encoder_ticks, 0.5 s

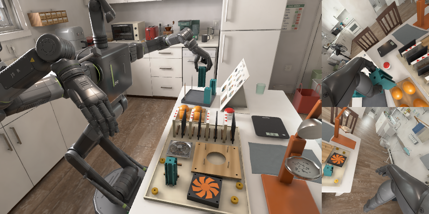R joints 90 108 -50 129 90 -92 41, 276 -456 1159, 0 0 -100, 94 -35 0, 96, tips 15 -12 123, 21 106 124, 4 106 125, -13 107 122, -28 104 102. L joints 90 74 -72 120 68 -82 53, 446 326 1071, 0 0 -100, -99 -11 0, 34, tips 14 -20 124, 24 -65 125, 6 -73 125, -10 -43 56, -22 -42 51. Torso joints 306. Base. Camera 600 -840 1452, -31 83 -47, 95 32 -6
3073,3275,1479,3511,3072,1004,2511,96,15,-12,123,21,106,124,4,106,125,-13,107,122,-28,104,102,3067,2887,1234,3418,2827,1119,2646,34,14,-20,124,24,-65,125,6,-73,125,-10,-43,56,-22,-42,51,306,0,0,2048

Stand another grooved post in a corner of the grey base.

3073,3275,1479,3511,3072,1004,2511,96,15,-12,123,21,106,124,4,106,125,-13,107,122,-28,104,102,3051,3071,1274,3358,2962,1207,2377,20,16,-39,120,22,-55,122,6,-64,123,-11,-43,56,-21,-41,51,307,0,0,2048
